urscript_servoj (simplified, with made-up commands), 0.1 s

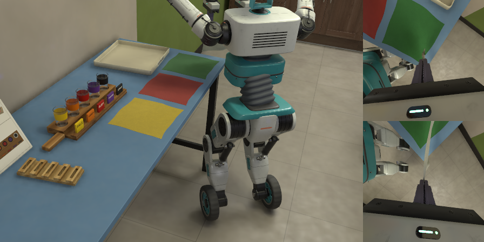R joints 131 22 -110 106 -54 80 -17, 376 -61 175, 0 -1 -100, 100 1 0, 2. L joints 129 36 -107 113 121 -85 -19, 372 129 175, -1 0 -100, 100 1 -1, 2. Torso joints 285. Base. Camera -1598 893 961, 80 -26 -55, -28 -96 4
right: servoj([2.2892, 0.3794, -1.9157, 1.8422, -0.9360, 1.3913, -0.2994])
right: rq_move(251)
left: servoj([2.2450, 0.6265, -1.8671, 1.9675, 2.1197, -1.4878, -0.3247])
left: rq_move(251)
set_torso([0.285])
set_base([0.000, 0.000, 0.0000])

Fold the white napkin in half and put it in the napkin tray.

right: servoj([2.2906, 0.3819, -1.9154, 1.8459, -0.9371, 1.3898, -0.2982])
right: rq_move(248)
left: servoj([2.2460, 0.6241, -1.8670, 1.9673, 2.1202, -1.4895, -0.3230])
left: rq_move(247)
set_base([0.005, 0.000, 0.1287])
